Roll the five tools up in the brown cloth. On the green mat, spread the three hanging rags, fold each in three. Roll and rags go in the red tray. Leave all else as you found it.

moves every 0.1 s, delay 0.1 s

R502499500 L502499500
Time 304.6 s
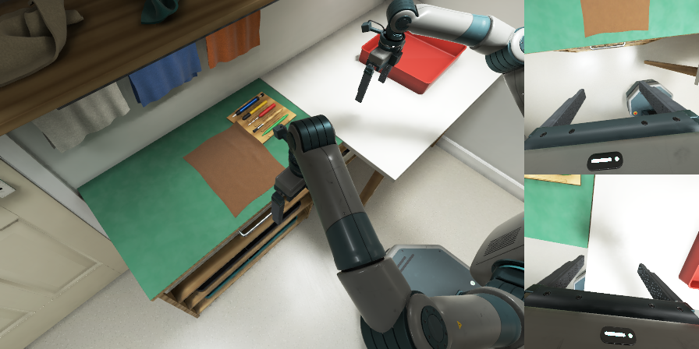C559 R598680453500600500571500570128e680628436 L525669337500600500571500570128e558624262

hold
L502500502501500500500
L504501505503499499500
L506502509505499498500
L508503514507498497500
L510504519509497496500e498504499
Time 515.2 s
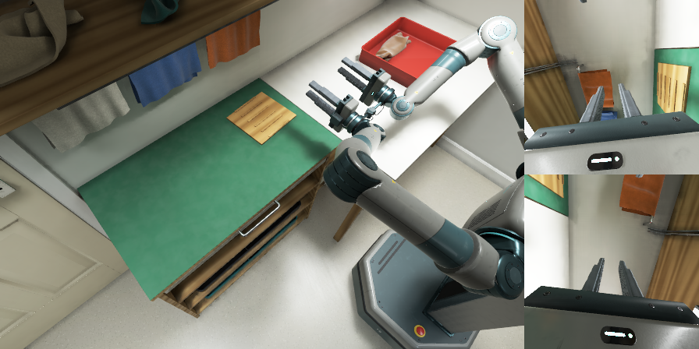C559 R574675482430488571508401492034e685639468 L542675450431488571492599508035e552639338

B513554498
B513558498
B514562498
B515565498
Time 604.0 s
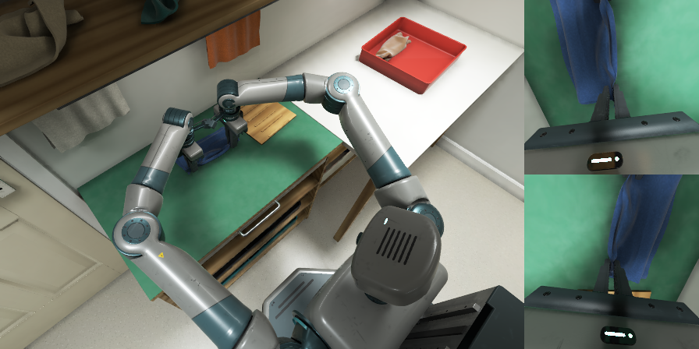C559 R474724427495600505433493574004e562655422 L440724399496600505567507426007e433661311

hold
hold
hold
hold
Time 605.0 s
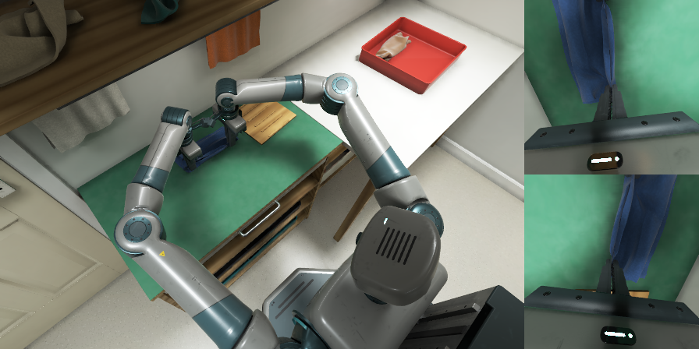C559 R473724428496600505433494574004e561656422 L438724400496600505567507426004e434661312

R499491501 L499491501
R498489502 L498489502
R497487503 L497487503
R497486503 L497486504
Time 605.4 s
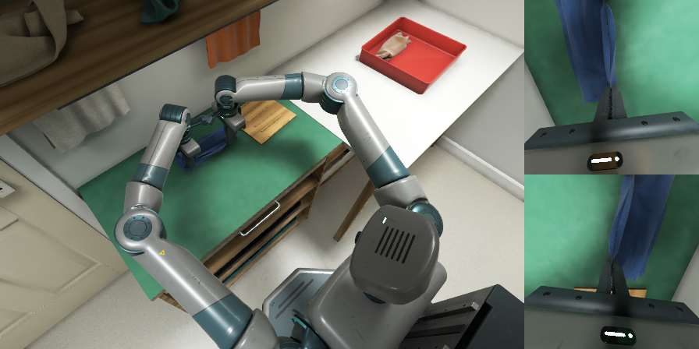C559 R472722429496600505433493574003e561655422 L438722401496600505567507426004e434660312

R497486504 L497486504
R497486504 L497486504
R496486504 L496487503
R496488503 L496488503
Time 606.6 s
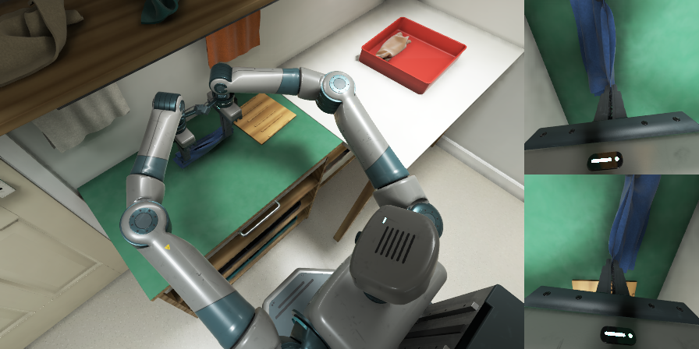C559 R470713432496600505433493574003e557652419 L435713404496600505567507426004e438657315

R496477500501500501500 L498478498501500501500
R495474501 L497475498501500501500e506487501
R494474501501500501500 L497474498501500501500
R494474501501500501500 L497474497501500501500
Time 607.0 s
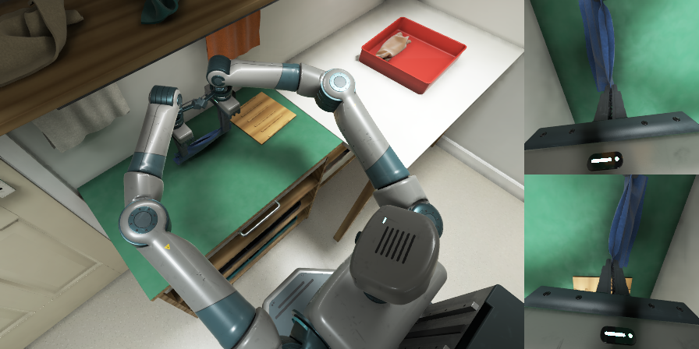C559 R468706432494600506433492574003e556648417 L434706404494600506567509426004e439653315

R495473500 L497474497501500501500
R496472499502500501500 L498473496501500501500
R497472497502500502500 L499472495502500502500
R499471495502500502500 L500471493
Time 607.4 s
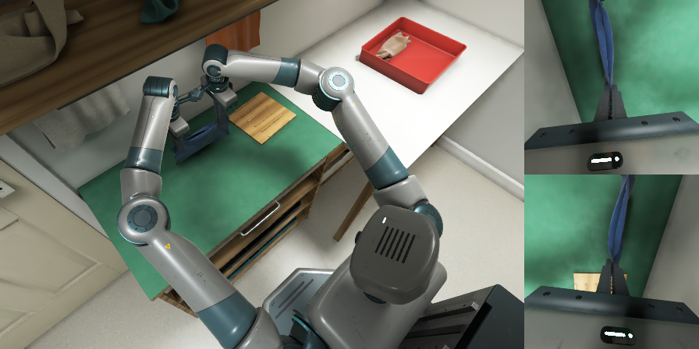C559 R466697433493600507433490573003e554644414 L433697403493599508567510426004e440648314

R500469493502500502500e499485492 L500469491502500502500
R501468491503500502500e500483491 L502468490502500502500
R502468489503500502500e501483492 L503468488502500502500
R503468488502500502500e502484492 L503468488502500502500
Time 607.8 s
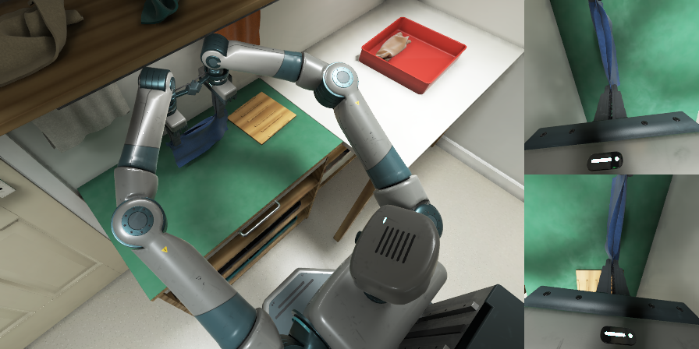C559 R466687431491599510433486573003e554639412 L433687400491599510567514427004e440643311

R503469488502500502500 L502469488502500502500
R503474490 L502474490502500502500
R502480492501500501500 L502480492e503488494
R502487495501500501500 L502487495e503493497
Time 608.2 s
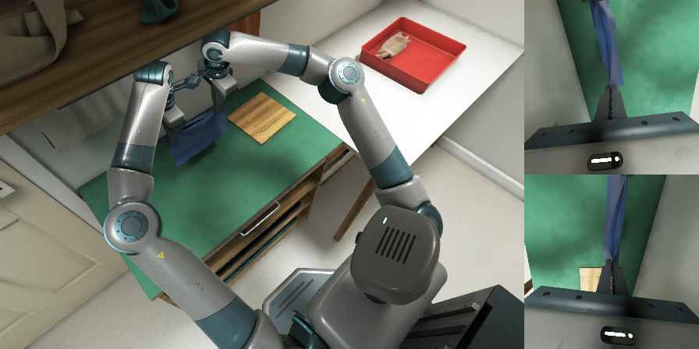C559 R466677427489599512433483573003e556633410 L434677397488599513566517427004e440638307

hold
hold
hold
hold
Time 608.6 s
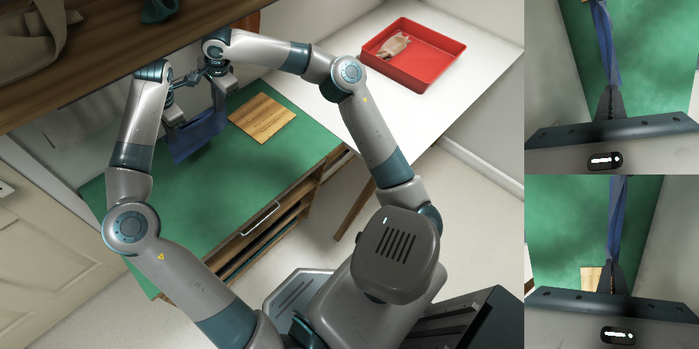C559 R467675426488598513434482573003e557631409 L434675396488598513566517427004e440635306

hold
hold
hold
B498496500
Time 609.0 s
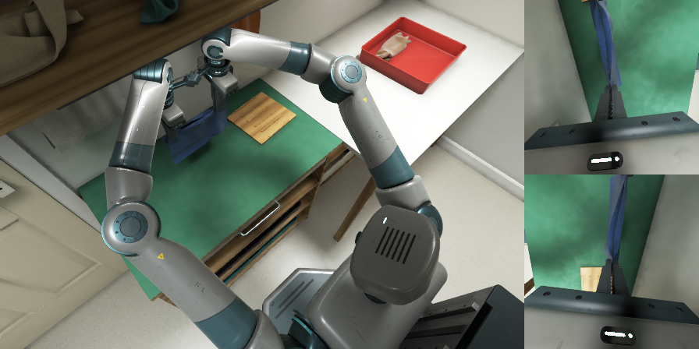C559 R467675426488598513434482573003e557631409 L434675396488598513566517427004e440635306

B495489501
B490481501
L504498500 B486473501
B482465502
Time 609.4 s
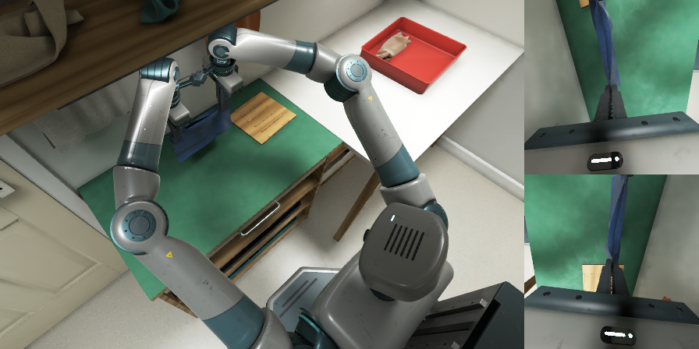C559 R472675428488598513433483573003e561631410 L439675397489599513567517427004e445635307

B478458502
B475452502
B473448503
B472444503
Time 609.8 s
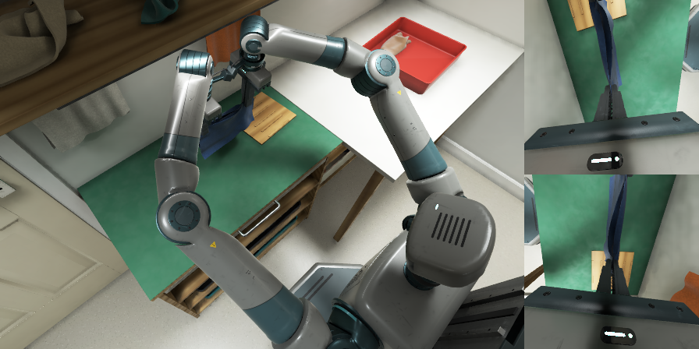C559 R493675433488598513433482572003e580631415 L460675402488598513567517428004e464635312

B470442503
B469440503
B469439503
B470440503
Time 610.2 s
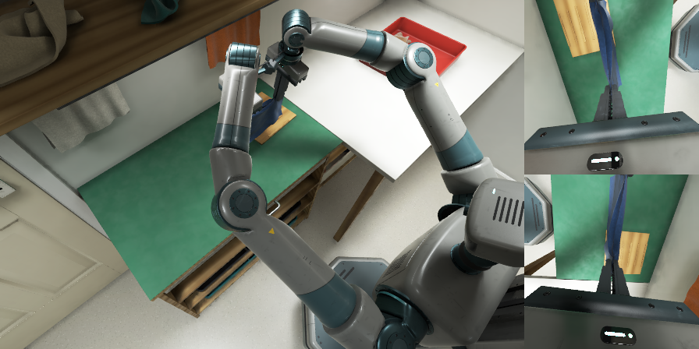C559 R519675440488598513432482571003e606631423 L487675409488598513568517428004e492635318

B470443503
B472446503
B474450502
L500499498501500500500 B477455502
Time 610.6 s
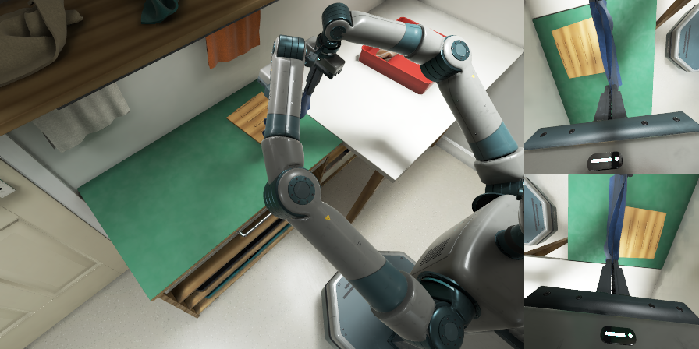C559 R545675447487598512432482571003e632631431 L513675416488598512568517429004e519635325

B480461502
L499499498 B484469502
B488476501
B492484501
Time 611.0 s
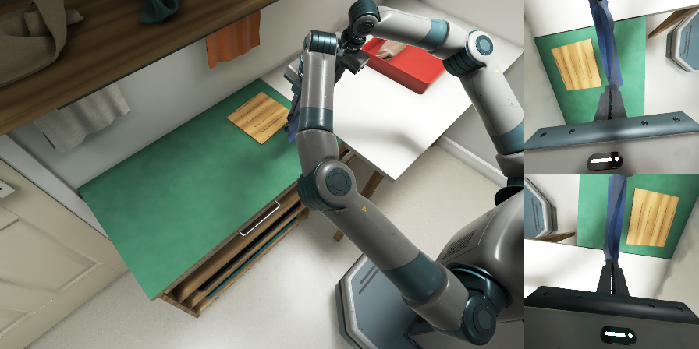C559 R562675452487598512431482570003e650631437 L530675420488598513569518429004e537635330

B496492501
B499496500
B500494500
B500487500
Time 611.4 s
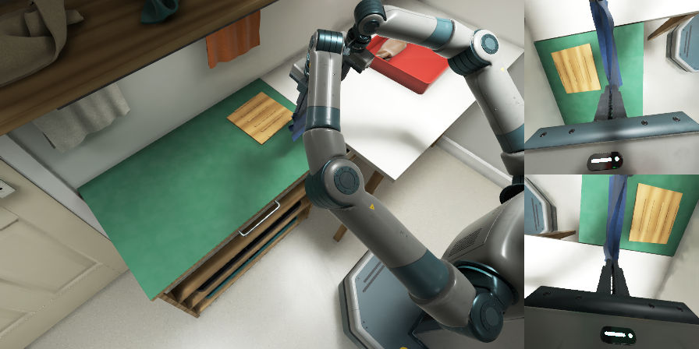C559 R564675453488598512431482570003e655631438 L533675421488598513569518430004e542635331

B500480500
B499473500
B499467499
B499462500
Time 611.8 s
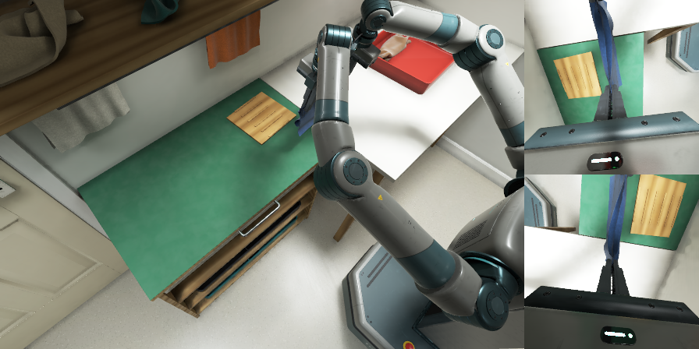C559 R572675459488598512431482570003e661631444 L540675428488598513569518430004e548635337

B500457500
B500452500
B499447500
B499442500
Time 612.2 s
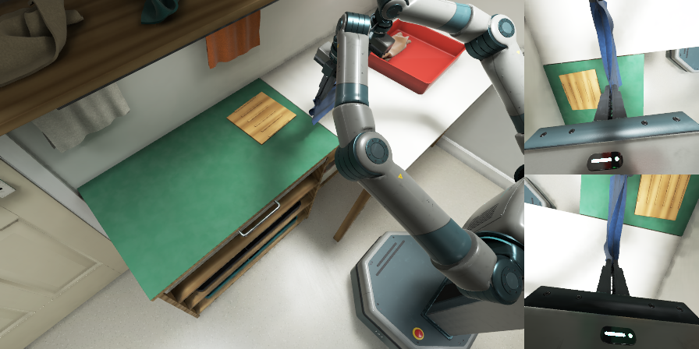C559 R586675473488598512431482570003e675631457 L554675442488598513569518430004e562635350

B499438499
B499436499
B499433500
B499431500
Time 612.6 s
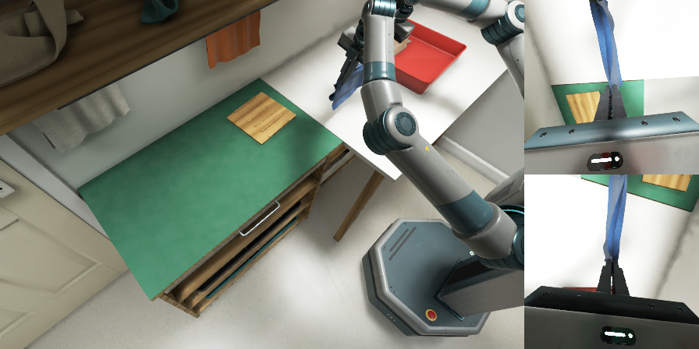C559 R607675492488598512431482571003e694631475 L575675461488598513569518429004e581635369

B499429500
B499429499
B499428499
B499428499
